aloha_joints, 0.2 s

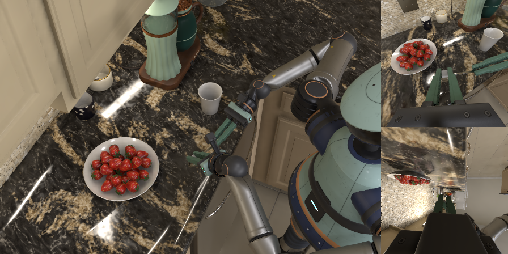R joints 97 143 -130 136 -38 23 -92, 286 -347 1031, 85 40 -35, -42 91 0, 7. L joints 69 -14 -80 84 -132 56 25, 372 -303 1061, 24 -73 -64, -95 -31 0, 15. Torso joints 430. Camera 664 500 2330, -20 -57 -80, -94 35 -2
[1.196, -0.237, -1.395, 1.458, -2.309, 0.969, 0.441, 0.19, 1.688, 2.492, -2.263, 2.371, -0.656, 0.406, -1.599, 0.09, 0.430]

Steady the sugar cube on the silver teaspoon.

[1.178, -0.234, -1.409, 1.451, -2.325, 0.952, 0.440, 0.16, 1.689, 2.492, -2.264, 2.370, -0.656, 0.407, -1.600, 0.00, 0.430]
